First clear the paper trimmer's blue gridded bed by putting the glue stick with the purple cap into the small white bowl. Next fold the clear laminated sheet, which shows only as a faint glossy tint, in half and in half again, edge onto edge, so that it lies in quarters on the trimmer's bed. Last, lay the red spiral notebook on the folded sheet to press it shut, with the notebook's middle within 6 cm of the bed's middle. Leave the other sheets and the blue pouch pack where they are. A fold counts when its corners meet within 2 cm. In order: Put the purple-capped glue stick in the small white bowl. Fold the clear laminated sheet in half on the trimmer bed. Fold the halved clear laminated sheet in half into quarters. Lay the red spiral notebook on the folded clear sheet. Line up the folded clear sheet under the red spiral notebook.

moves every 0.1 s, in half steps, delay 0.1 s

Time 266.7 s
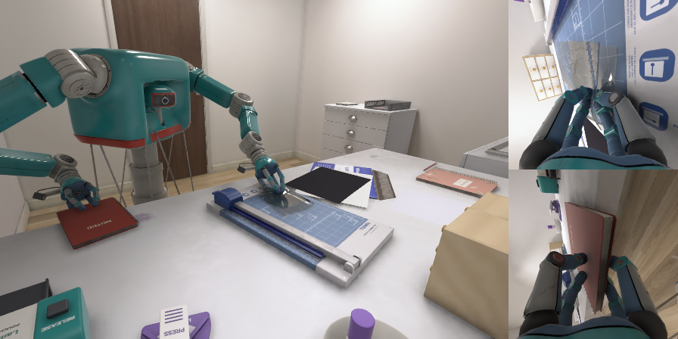C521 R379593415570539440526565571019t500481622i512500622m500512622r478500622e323538387 L520588439542554427420560498001t500505623i508500624m500491626r495500623e485532543

hold
Rt500535471i458500448
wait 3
R502484496501498502500
R506466492499494498500
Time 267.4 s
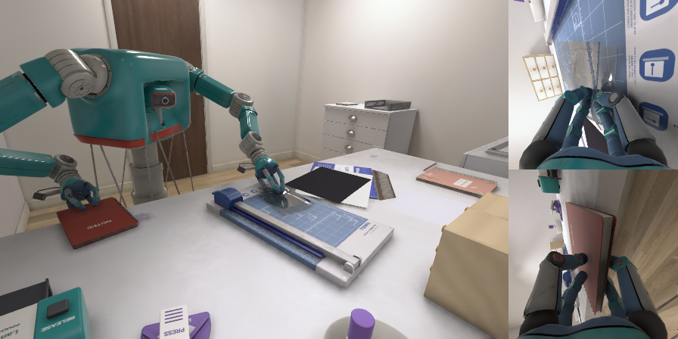C521 R380592415571537440526566571018t500481621i512500622m500512622r478500622e323537387 L520588439542554427420560498001t500505623i508500624m500491626r496500623e485532543

R511458488496492495500m499458450
R516454484495490494500i459500451m499459452
R528452477496486493500i460500453m499460454
R540454469496480493500
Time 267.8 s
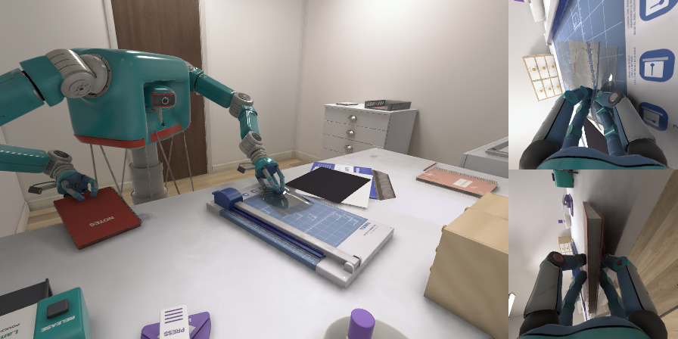C521 R383583411577531444524567570015t500482621i510500620m500510620r479500623e325531380 L520588439542554427420560498001t500505623i508500624m500491626r495500623e485532543

R553458461495474491500m499461454r546500448e551458431
R562464453496470493500m499461454e562446427
R567468449496470493500m499461454e565438432
R565470453496470493500m498461454r546500447
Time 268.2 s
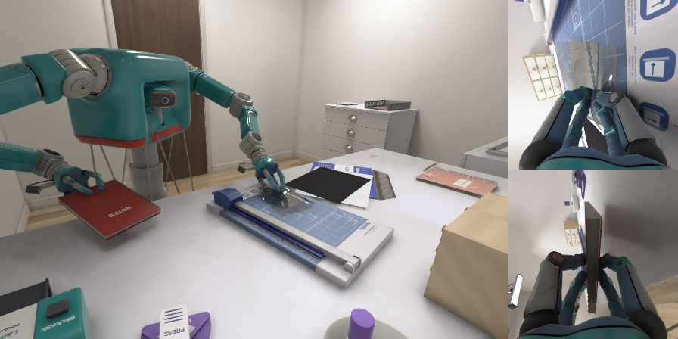C521 R397575402588526461512568573015t500482621i510500620m500510620r479500623e337519365 L520588439542554427420560498001t500505623i508500624m500491626r495500623e485532543

R556474461496474493500i460500454m498461455
R542480470496480495500m498461455
R523486483497490497500m498461455
Rt499534472m498461455r546500446
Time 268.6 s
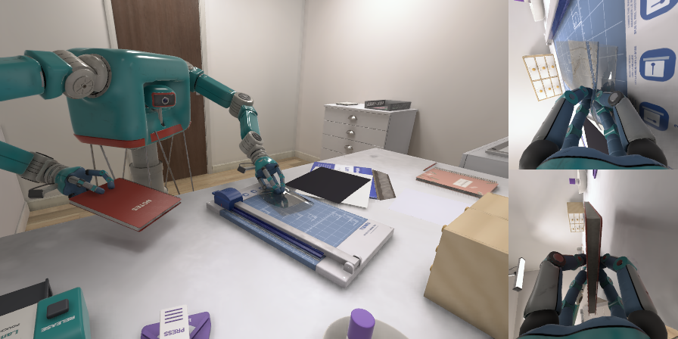C521 R407572395594523475503569572015t500482621i510500620m500510620r479500623e347509358 L520588439542554427420560498001t500505623i508500624m500491626r495500623e485532543

R499496498t499534472m498461455
Rt499534472m498461455
Rt499534472m498461455
Rt499534472i460499455m498461455r546500445
R498496501500500497500t499534472i460499455m498461456
Rt499534472i460499455m498461455
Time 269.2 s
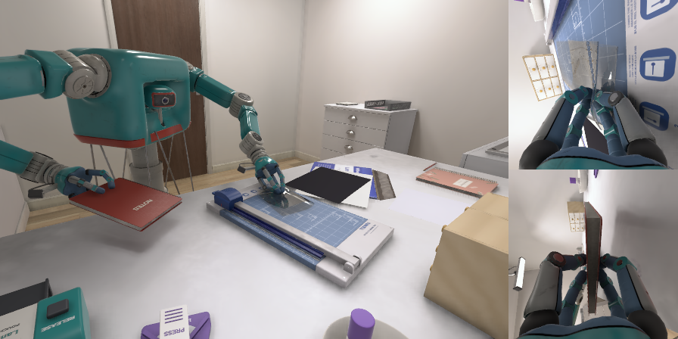C521 R407571395594523475503569573015t500482621i510500620m500510620r479500623e347508358 L520588439542554427420560498000t500505623i508500624m500491626r495500623e485532543

R500498500t499534472i460499455m498461456r546499444
Rt499534472i461499456m498461456
Rt499534472i461499456m498461456
Rt499534472i461499456m498461456r546499443
Rt499534472i461499456m498461456
Rt499534472i461499457m497461457
Ri461499457m497461457
Rt499534472i461499457m497461457r546499442
Rt499534472i461499457m497461457
Rt499534472i461499457m497461457
Rt499534472i461499457m497461457r546499441
Rt499534472i461499458m497461457r546499441
Rt499534472i461499458m497461458r546499441
Rt499534472i461499458m497461457
Rt499534472i461499458m497461458r546499440
Rt499534472i461499459m497461458r546499440
Rt499534472i461499459m497461458
Rt499534472i461499459m497461458
Rt499534472i461499459m497461458
Rt499534472i461499459m497461458r545499439
Rt499534472i462499460m497461459r545499439
Rt499534472i462499460m496461459r545499439
Rt499534472i462499460m496461459r545499440
Rt499534472i462499460m496461459
Rt499534472i462499460m496461459r545499439
Rt499534472i462499461m496461459r545499439
Rt499534472i462499461m496461460r545499439
Rt499534472i462498461m496462460r545499439
Rt499534473i462498462m496462460r545499439
Rt499534472i462498462m496462460r545499438
Rt499534472i462498462m496462460r545499438
R510494497497496497500t499534472i462498462m496462460r545499438
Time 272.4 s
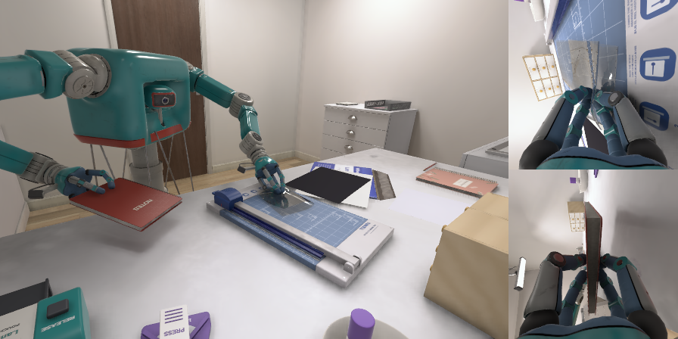C521 R407572395594522475503569573015t500482621i510500620m500510620r480500623e347509358 L520588439542554427420560498001t500505623i508500624m500491626r495500623e485532543

R529492488497490497500t499534472i462498462m496462460r545499438
R553490476500482497500t499534472i462498462m496462460r545499438
R575486468499474496500t499534472i462498463m496462461r544499438
R589484467499470496500t499534472i462498463m496462461r544499438
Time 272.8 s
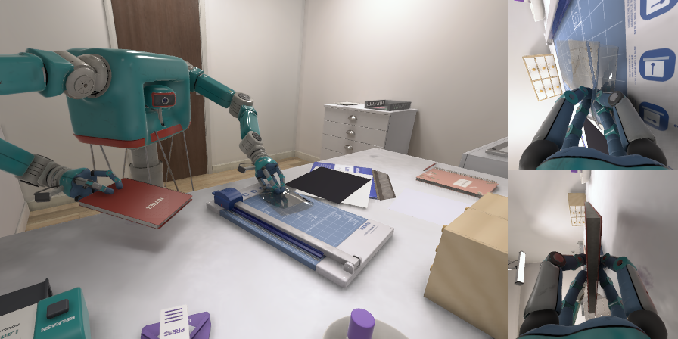C521 R418570391597521487495569572015t500482621i510500620m500510620r480500623e354502355 L520588439542554427420560498001t500505623i508500624m500491626r495500623e485532543

R598484470499468496500t499534472i463498463m496462461r544499438
R600486476500468497500t499534472i463498463m495462461r544499438
R600486482500466497500t499534473i463498464m495462462r544499438
R600486489499466498500t499534473i463498464m495462462r544499438
